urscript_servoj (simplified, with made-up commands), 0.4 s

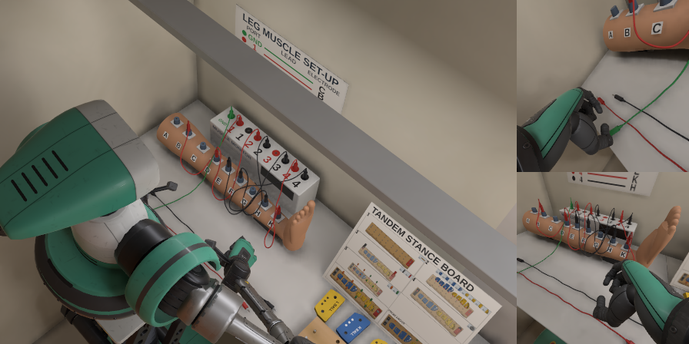R joints 43 69 -98 133 -5 -35 108, 276 -79 938, -7 50 -86, 99 13 0, 11, tips 17 28 106, 17 66 108, 7 43 74, -10 40 66, -22 39 59. L joints -33 24 -20 130 -31 -93 94, 229 257 880, 1 1 -100, -43 -90 -1, 12, tips 17 -28 107, 17 -66 108, 7 -44 75, -10 -40 66, -22 -39 60. Torso joints 418. Base. Camera -264 -632 2420, 44 38 -81, 71 -70 6
right: servoj([0.7572, 1.2107, -1.7020, 2.3261, -0.0903, -0.6160, 1.8928])
right: rq_move(225)
right: set_thumb([0.017, 0.028, 0.106])
right: set_index([0.017, 0.066, 0.108])
right: set_middle([0.007, 0.043, 0.074])
right: set_ring([-0.010, 0.040, 0.066])
right: set_little([-0.022, 0.039, 0.059])
left: servoj([-0.5815, 0.4129, -0.3549, 2.2704, -0.5348, -1.6264, 1.6368])
left: rq_move(224)
left: set_thumb([0.017, -0.028, 0.107])
left: set_index([0.017, -0.066, 0.108])
left: set_middle([0.007, -0.044, 0.075])
left: set_ring([-0.010, -0.040, 0.066])
left: set_little([-0.022, -0.039, 0.060])
set_torso([0.418])
set_base([0.000, 0.000, 0.0000])

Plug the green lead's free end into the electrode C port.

right: set_index([0.017, 0.065, 0.108])
right: set_middle([0.007, 0.043, 0.073])
left: servoj([-0.6246, 0.4008, -0.3705, 2.1937, -0.5694, -1.5540, 1.7274])
left: set_little([-0.021, -0.039, 0.060])
set_base([0.000, 0.000, 0.0001])
